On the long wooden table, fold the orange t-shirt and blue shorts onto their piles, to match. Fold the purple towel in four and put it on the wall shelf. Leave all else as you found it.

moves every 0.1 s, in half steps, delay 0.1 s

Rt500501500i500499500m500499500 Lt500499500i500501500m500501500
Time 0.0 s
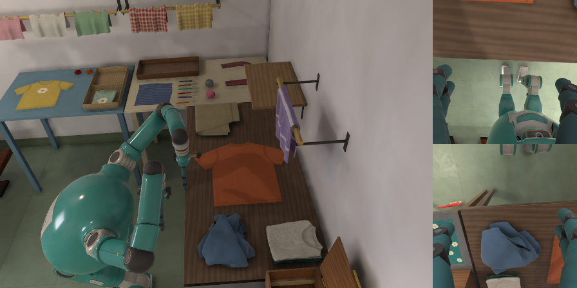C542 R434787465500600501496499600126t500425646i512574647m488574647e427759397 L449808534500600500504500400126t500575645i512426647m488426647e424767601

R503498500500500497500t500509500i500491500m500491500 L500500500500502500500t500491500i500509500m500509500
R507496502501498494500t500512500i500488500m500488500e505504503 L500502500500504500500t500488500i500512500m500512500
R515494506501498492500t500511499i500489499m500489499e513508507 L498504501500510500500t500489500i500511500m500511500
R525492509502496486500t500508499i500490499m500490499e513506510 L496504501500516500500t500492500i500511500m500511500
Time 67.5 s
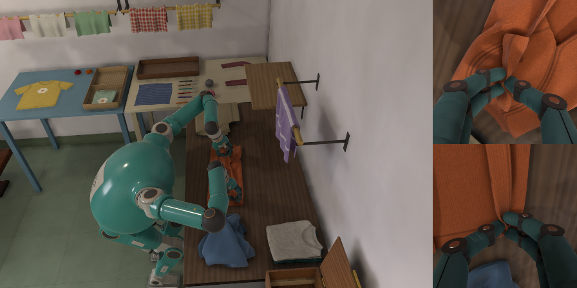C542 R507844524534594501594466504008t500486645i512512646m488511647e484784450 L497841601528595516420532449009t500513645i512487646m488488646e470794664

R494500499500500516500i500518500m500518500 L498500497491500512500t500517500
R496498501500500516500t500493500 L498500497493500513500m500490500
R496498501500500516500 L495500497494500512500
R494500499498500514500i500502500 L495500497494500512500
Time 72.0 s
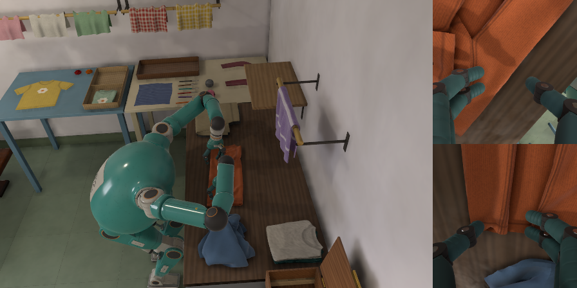C542 R487842525483598499598517505052t500465646i512534647m488533647e486785452 L479840589485598490417482447052t500535645i512466647m488466646e469796665

R500498500t500502500i500499500m500499500 L500498500502498499500t500499500i500501500m500501500
R499494498500498497500t500507498i500495499m500495499 L502494499t500495500i500504500m500504500
R497486500501494494500t500502500i500499500m500499500 L502488496503494495500t500497500i500503500m500503500
R496482498501490492500t500507499i500494499m500494499 L503482495505490493500t500496500i500503500m500503500
R494478499503486490500t500500501i500499500m500499500 L507476492507486492500t500491498i500508498m500507498
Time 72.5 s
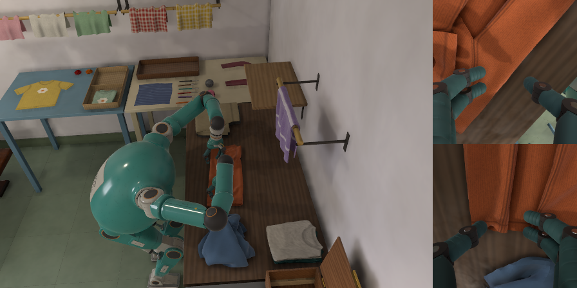C542 R487840525486599499599515508045t500469645i512531646m488531646e485783452 L479838588488599492419485443046t500532645i512469647m488469647e470794664

R493478498503482490500t500504500i500497500m500497500 L510476487508484491500t500498500i500502500m500502500
R492482499503478490500t500498501i500501501m500501501 L515482480507482492500t500502501i500499501m500499501e517478474
R492490499502474493500t500498500 L520490477505480496500i500497501m500497501
R490496500502472496500 L526494472503478498500
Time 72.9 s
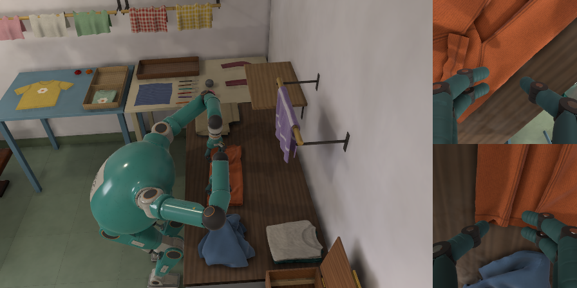C542 R485836524493600499597507522042t500471646i512530647m488529647e484782451 L482834585494600495426492433041t500530645i512471647m488471647e474790659

R489498499500470497500 L531494468503478498500t500501500
R489498499500470497500e498494501 L534496466503480498500
R490498500502470499500 L537496463502480499500
R488498501502470499500 L539498459500480497500
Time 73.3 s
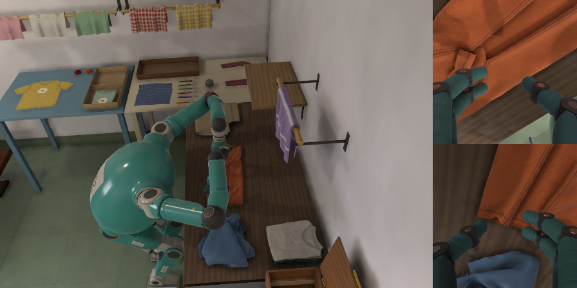C542 R483835524495600499591505541044t500469645i512530647m488530647e484781451 L488833579495600497436495423044t500531646i512470647m488470647e478789653

R489498499502470499500 L541498455502480496500
R489498499502470499500 L540498454502480499500
R489500499502470499500 L539498452502480499500
R490500500500470497500 L536498452502480496500
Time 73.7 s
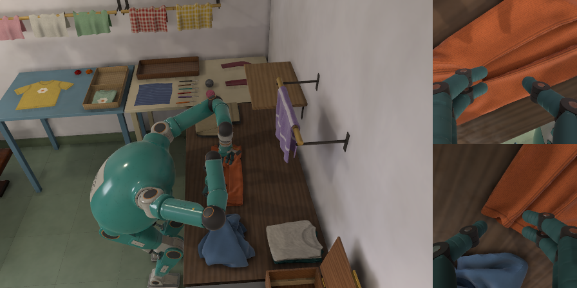C542 R481835524497600499579503561044t500469645i512530647m488530647e484782451 L497832570497600498448496414044t500531646i512470647m488470647e484789642

R493498501502470496500 L533498451502478496500
R494498499502470499500 L527500451502478499500
R494500499502470499500 L523500452502480499500
R496502501502470499500 L517502451500482497500e511488449
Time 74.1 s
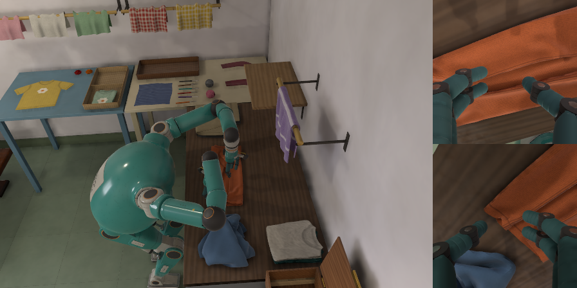C542 R479834524499600500562501579044t500469645i512530647m488530647e484783451 L505832558499600499464499407044t500531646i512470647m488470647e489787628

R497502500502470499500 L513502452500482497500
R498502501500470500500e500500497 L509502453499482498500
R500502500500470500500 L509506450500484500500
R498504501500470500500 L508508448500484500500
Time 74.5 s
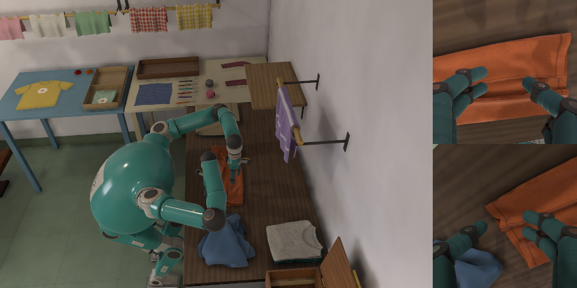C542 R479835524500600500542500591044t500469645i512530647m488530647e485783451 L507832547500600499477499403044t500531646i512470647m488470647e491786617

R498506501500470500500 L508512448500484500500
R500508503500470500500 L508514448499484498500
R500510503500472500500 L505514448499484498500
R498508501500474500500 L503512452500486500500
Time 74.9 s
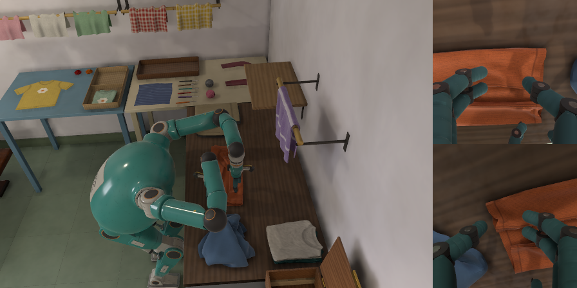C542 R479836525500600500523500597044t500469645i512530647m488530647e485785451 L509835537500600500488500401044t500531646i512470647m488470647e492787609

R498508501500476500500 L504512456500488500500
R500506503500482500500 L504512466500490500500
R500504503500486500500 L502510473499492498500
R501502502500490500500 L501506482
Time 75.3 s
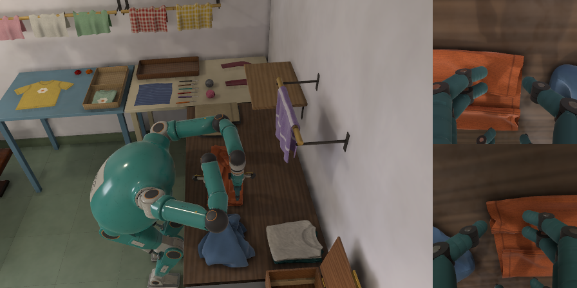C542 R478838525500600500505500600044t500469645i512530647m488530647e487787452 L510838527500600500498500400044t500531646i512470647m488470647e491788598

R500502500500494500500 L500502490500498500500
hold
hold
hold
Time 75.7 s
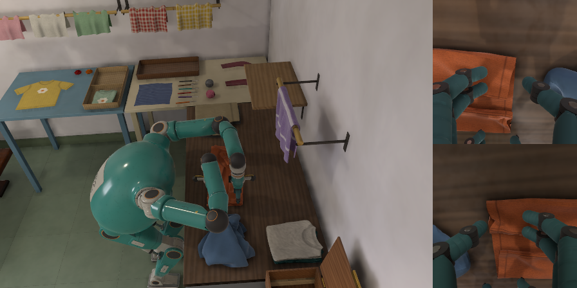C542 R478838525500600500501500600044t500469645i512530647m488530647e487788452 L510838525500600500499500400044t500531646i512470647m488470647e491788597

R500506500502500499500 L500506500
R500512497504500499500 L500512503503498500500
R500518497506500501500 L499518506506498501500
R500520497506500501500 L499522506506498501500
R500520497504500499500 L499524506504498499500
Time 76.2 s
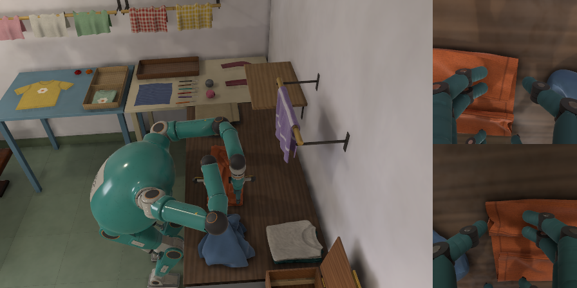C542 R478841525500600503501497600044t500469645i512530647m488530647e486790450 L510841526500600502500502400044t500531646i512470647m488470647e492789596

R501520494504500499500 L501522504506500498500
R500518497506500501500 L501518504506500501500
R500514497 L500514503
R502508499503500500500 L500510503503498500500
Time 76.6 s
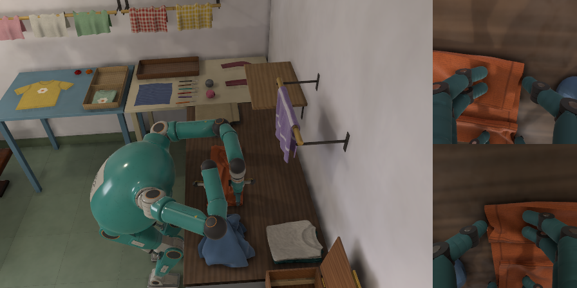C542 R478845524500600506501494600044t500469645i512530647m488530647e485793447 L510845527500600506501506400044t500531646i512470647m488470647e492791596

hold
hold
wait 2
R500502500 L500502500
R500504500 L500506500
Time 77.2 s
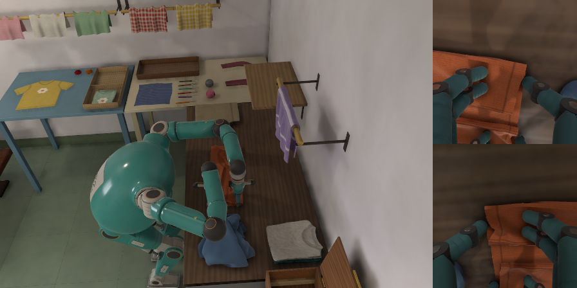C542 R479846524500600507501493600044t500469645i512530647m488530647e484793446 L510846528500600507502507400044t500531646i512470647m488470647e492791595

R500506500 L500508500
R500506500 L500506500
R498506501 L500506500
hold
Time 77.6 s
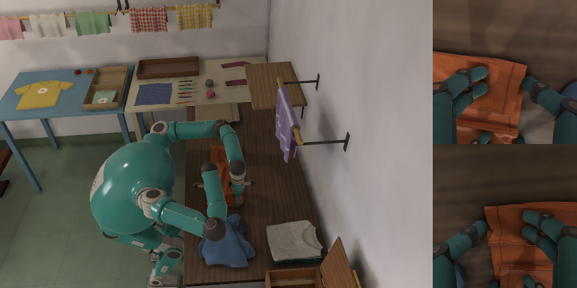C542 R479847524500600507501493600044t500469645i512530647m488530647e484793446 L510847528500600507502507400044t500531646i512470647m488470647e492792595

hold
R500504500
hold
Rm500501499
Ri500500499
R500506500t500501501 Lt500501500
hold
Rm500500501
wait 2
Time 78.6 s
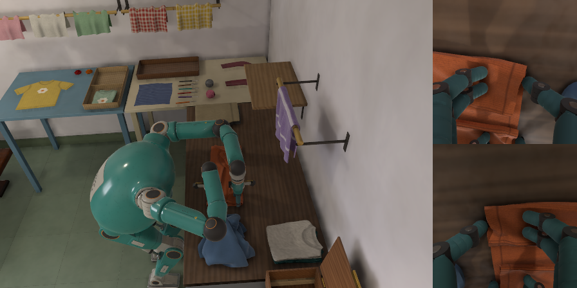C542 R479847524500600506501494600044t500469646i512530646m488530647e485793447 L510847528500600507502507400044t500531645i512470647m488470646e492792595

R500506503503500500500t500506500i500496501m500495500 L500506503t500496500i500505500m500505500
R501504504507500499500 L501506504506500501500
R499506506508500501500i500496501m500495500 L501506507507500499500t500495500i500505500m500505500
R499506506506500501500t500506500i500495500m500495500 L501508507t500495500i500505500m500505500
R499506508t500506500i500494500m500495500 L502508509i500505500m500505500
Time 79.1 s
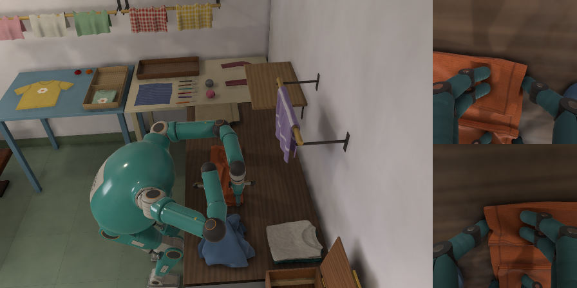C542 R479846525500600509501491600037t500472646i512527647m488526647e484794446 L510847528500600509502509400038t500529645i512474647m488474646e492791595

R500504510t500506500i500494500m500495500 L500506510t500496500i500505500m500505500
R502504509t500506500i500494500m500495500 L500506510t500496500i500505500m500505500
R502504509t500506500i500494500m500495500 L502506509t500496500i500505500m500505500
R501504507t500506500i500494500m500495500 L502506509t500496500i500505500m500505500
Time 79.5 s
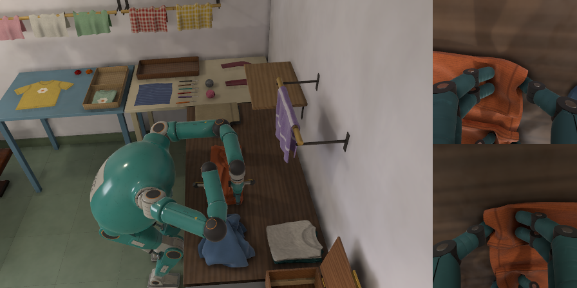C542 R479846526500600510500490600023t500479646i512520647m488519647e485794447 L510847530501600509502509400027t500524645i512480647m488480646e492791596

R501504507t500506500i500494500m500495500 L500506510t500496500i500505500m500505500
R501504507t500506500i500494500m500495500 L499506508t500496500i500505500m500504500
R501504507t500506500i500494500m500495500 L501506507t500496500i500505500m500504500
R501504507t500506500i500494500m500495500 L501506507t500496500i500505500m500504500
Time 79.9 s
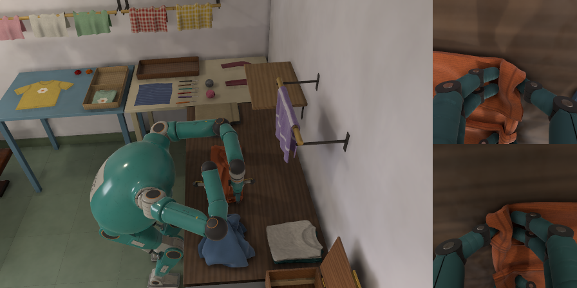C542 R479846528500599510501490599010t500486646i512514647m488513646e486794449 L510847531501600509502509400017t500520645i512486646m488486646e492791598

R501506507t500506499i500494499m500495500 L501506507t500496500i500505500m500504500
R499506506t500506499i500494499m500495500 L501506507t500496500i500505500m500504500
R499506506t500502499i500494499m500495500 L501506507t500495500i500504500m500504501
Ri500494500m500495500 L502506506t500495500i500504500
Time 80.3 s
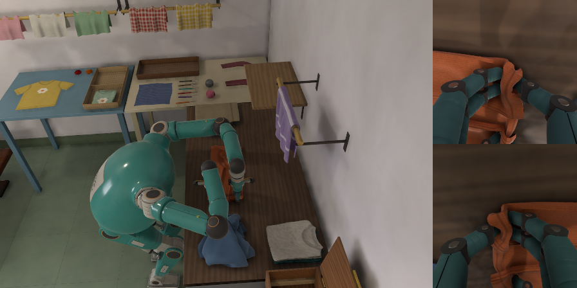C542 R479846529500599511501489599003t500489646i512509647m488509647e487794450 L510847533501600510502510400009t500517646i512491646m488491646e492791599

R500506503i500494500m500494500 Lt500494499i500505500m500504500
Ri500499500m500494500 Lt500499499i500505500m500505500
R500506500t500503499m500494499 Li500506500m500505500
Rt500507497i500495498m500496498 Li500501499m500506499
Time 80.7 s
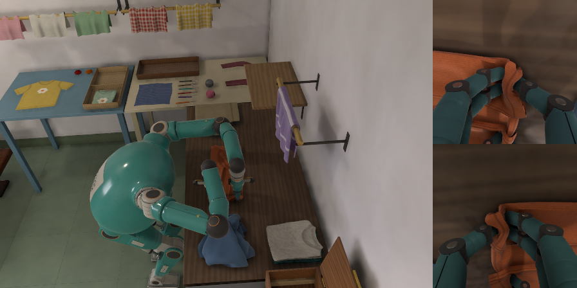C542 R479846530501599511501489599003t500486647i512507647m488506648e487794450 L510847533500600510502510400007t500518646i512494647m488494647e492791599

Rt500513495i500490496m500492496 Li500502499m500502499
Rt500518492i500486494m500488494 Lt500491497i500506497m500505497
Rt500518492 Lt500485495i500510496m500509496
Rm500488494 Lt500482492i500513494m500512494
Lt500483493m500512495
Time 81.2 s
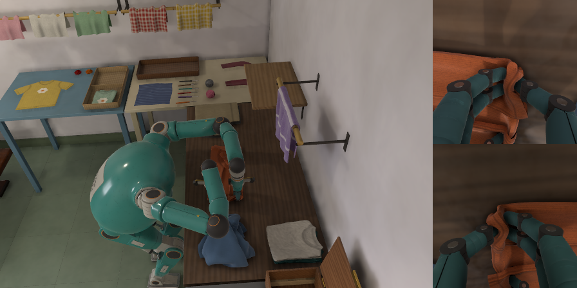C542 R479846530501599511500489599000t500488646i512506647m488505647e487794450 L510847533500600510502510401003t500515645i512496646m488495646e492791599

L500506500
Lt500485494
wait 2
R500504497 L502504499
R499502498 L501502502
R500498500 L501498502
R500492503t500517492 L501492502
R501486504 L501486504
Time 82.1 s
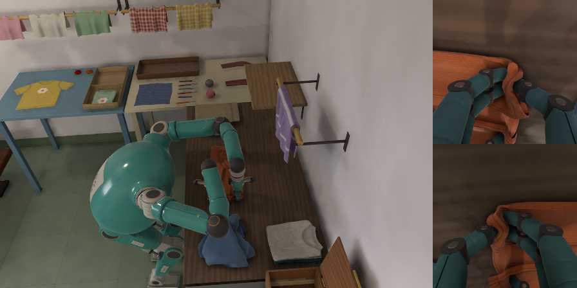C542 R479845530500599511500489599000t500488646i512505647m488505646e487794451 L510846533500600510502510401000t500513645i512497646m488496646e492791599

R501482504498500501500 L499480506
R501478507 L501476507500502500500
R499474508 L502472509
R499470511497500500500 L501470512498500501500
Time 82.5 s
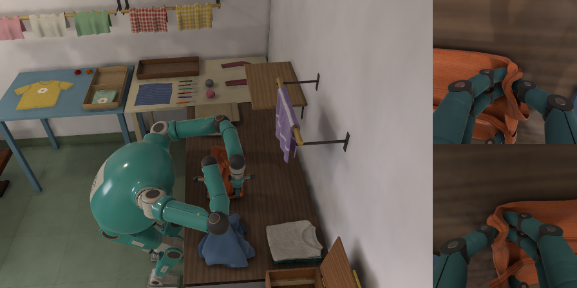C542 R479841531500600510500490600000t500488646i512505647m488505646e488791453 L510841535500600510501510400000t500513645i512497646m488497646e492788601

R501466514 L501466514
R502464519497500500500 L501462517497500500500
R502460522497500500500 L500460520
R498460524497500500500 L501460524497500500500
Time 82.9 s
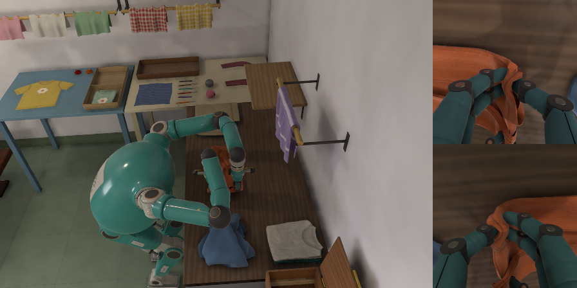C542 R479834534500600508500492600000t500488646i512505647m488505646e489788457 L510834538500600508501508400000t500513645i512497646m488497646e491786604

R501460527497500500500 L501460527
R502464529496500498500 L502462529497500500500
R501468530 L502468529497500500500
R499472531497500500500 L502472532497500500500
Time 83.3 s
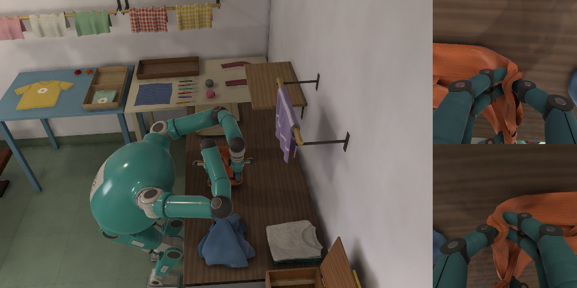C542 R479825541501600506500494600000t500488646i512505647m488505646e491782467 L510825544501600505501505400000t500513645i512497646m488497646e490781611

R500476533496500501500 L500476533496500498500
R503478536494502499500e501472547 L501478537494500499500
R501478540496502498500e501476547 L502478539494500499500
R499480541496500498500e502482552 L502478542
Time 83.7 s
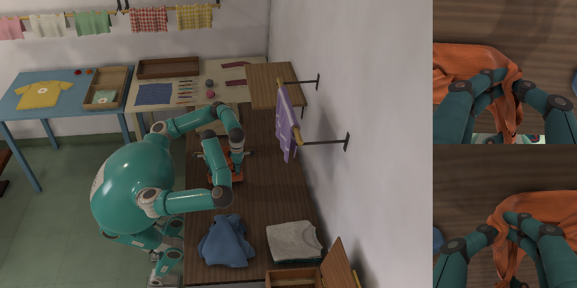C542 R479819549501600502501498600000t500488646i512505647m488505646e492777477 L511820552502600502501502400000t500513645i512497646m488497646e489780620

R500482543496500498500e501482553 L500480543496500498500e483480546
R502482544496500498500 L500482543494500499500e479474547
R500482546496500498500 L502482544494500499500e479480547
R500486546496500501500 L503486546
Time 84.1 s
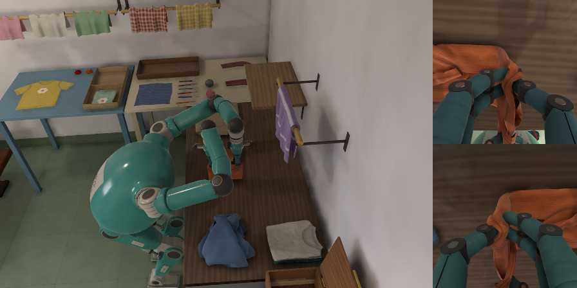C542 R479815558502600499501501600000t500488646i512505647m488505646e492773488 L511816561502600498501498400000t500513645i512497646m488497646e485776630

R500488546496500501500 L503486546496500498500
R500492546496500498500 L501490547494500499500
R500494546496500498500 L501494547494500499500
R500498546496500498500 L502498544494500499500
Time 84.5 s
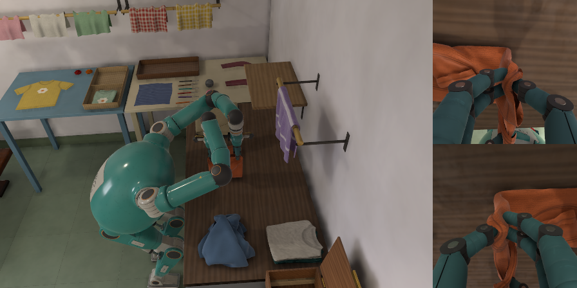C542 R480813568502600495501505600000t500488646i512505647m488505646e491771500 L511814572503600494501494400000t500513645i512497646m488497646e481776640

R502502544496500498500 L503502543494500499500
R502506544496500498500 L502504544496500498500
R500510546494500499500 L502508544496500498500
R500512546494500499500 L503510546494500499500
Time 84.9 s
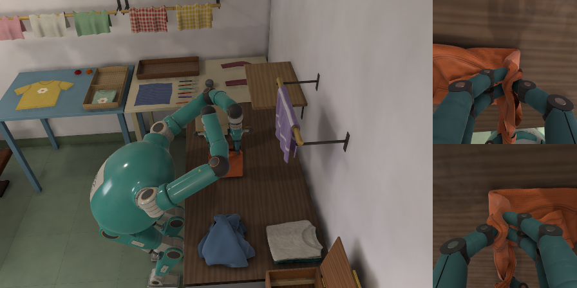C542 R480814578502600491501509600000t500488646i512505647m488505646e489771512 L511815581504599491501491400000t500513645i512497646m488497646e477779649

R501514547496500498500e483498549 L503514546494500499500
R501516547496500498500 L503516546494500499500
R500516543496500498500 L502516544494500499500
R500520543496500498500 L502518544494500499500
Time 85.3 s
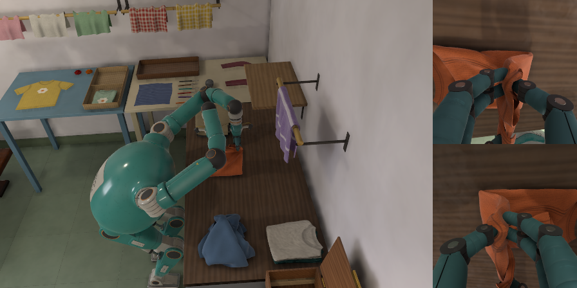C542 R480817587503599488501512599000t500488646i512505647m488505646e486772520 L512818590505599487501487401000t500513645i512497646m488497646e473782656

R500520543496500498500 L502520542496500498500
R501522540496500498500 L502522539496500498500
R500522538496500498500 L502522539494500499500e469508532
R500524536497500500500 L501524537494500499500
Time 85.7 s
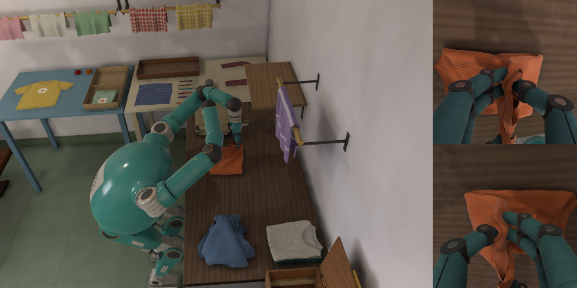C542 R481821596504599485501515599000t500488646i512505647m488505646e482774531 L512822598506598483500483401000t500513645i512497646m488497646e467785664

R500526533497500500500 L501526534496500498500
R502532532497500500500 L502530532496500498500
R499534531497500500500 L502532532
R499534528 L501534527497500500500
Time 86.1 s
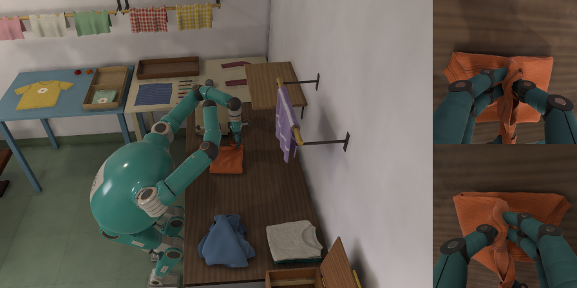C542 R481828603503598482501518598000t500488646i512505647m488505646e478778539 L512828606506598480500480402000t500513645i512497646m488497646e461787670

R500532523499500498500 L502532522497500500500
R501528517 L501530517
R498526514497500500500 L501528514499500498500
R499522511 L501522512
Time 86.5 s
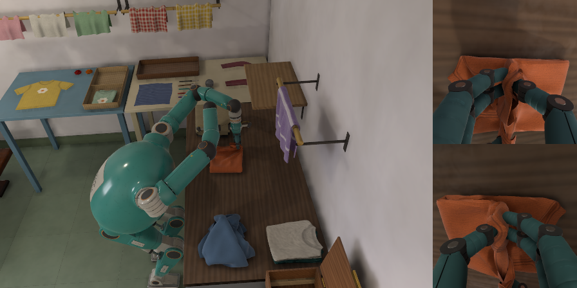C542 R481835608504598480501520598000t500488646i512505647m488505646e474784546 L512836611507597478500478402000t500513645i512497646m488497646e456791674

R499520508 L500518510497500500500
R501516507 L501516507
R501514504 L501514504
R500510503 L501510502
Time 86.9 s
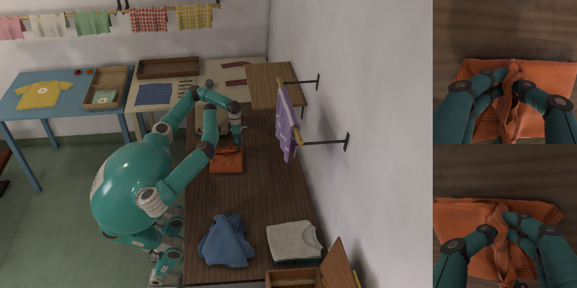C542 R481839609504598480501520598000t500488646i512505647m488505646e473786548 L512839612507597477500477403000t500513645i512497646m488497646e455792676

R498506501499500498500 L501506502
hold
hold
hold
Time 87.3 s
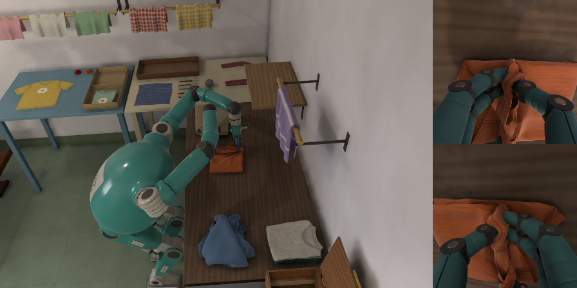C542 R481839610504598479501521598000t500488646i512505647m488505646e473787548 L512840612507597477500477403000t500513645i512497646m488497646e454792676

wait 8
R500500503504500502500t500515492i500489495m500490495e502492496 L500500503504500499500t500488495i500509496m500509496
R501500504508500501500t500503497i500502499m500503499 L501500504508500501500t500499498i500496499m500496499
R501500504508500501500t500484500i500522501m500522501 L501500504510500503500t500516501i500481501m500482501
R501500507510500503500t500478500i500529500m500529501 L501500504510500503500t500525501i500468501m500468501
